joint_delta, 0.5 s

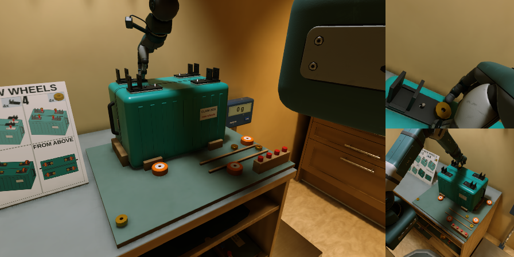R joints 4 53 87 1 20, 737 -20 266, 8 20 -98, 94 -34 0, 20, tips 16 22 124, 15 71 125, 7 43 74. Torso joints 853. Base. Camera 57 334 399, 69 -60 -41, -65 -76 1

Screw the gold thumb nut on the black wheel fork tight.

R489507467546298501t500500500i500500500m500500500 B500500500
